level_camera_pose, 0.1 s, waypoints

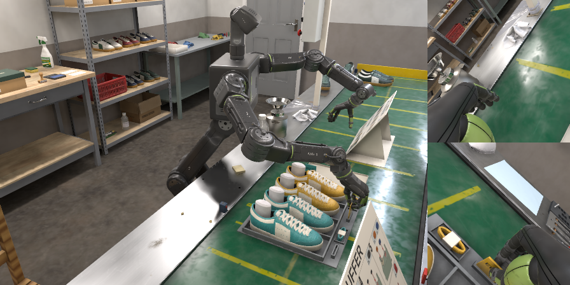R 505 771 1072, -5 100 7, 94 7 -33, 0, tips 15 40 124, 17 53 123, 3 50 122, -10 40 66, -22 39 60. L 657 695 1682, -3 100 -1, 55 1 -83, 94, tips 15 7 124, 21 -101 126, 4 -101 125, -13 -102 121, -28 -99 105. Base. Camera 837, -1 43 90, 100 1 0
R626693518495600507594507467000t500500500i500500500m500500500r500500500l500500500 L664674671497600499555501417094t500500500i500500500m500500500r500500500l500500500 B500500500

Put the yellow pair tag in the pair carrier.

L664674671496600497555500417094t500501500m500499500r500500501
